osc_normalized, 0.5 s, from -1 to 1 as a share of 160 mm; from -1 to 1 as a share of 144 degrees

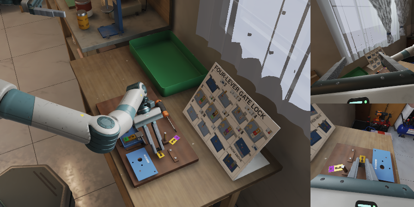R 512 -635 56, -23 -68 -69, -94 33 0, 23. L 557 -102 512, 56 -83 -7, -83 -55 -12, 128. Base. Camera -51 -1135 1125, 51 47 -72, 67 -74 0

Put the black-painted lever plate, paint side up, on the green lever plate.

[-0.113, 0.407, 0.087, -0.002, -0.003, 0.308, 1.00, -0.004, 0.003, 0.002, 0.000, 0.000, 0.000, -1.00, 0.000, 0.000, 0.000]
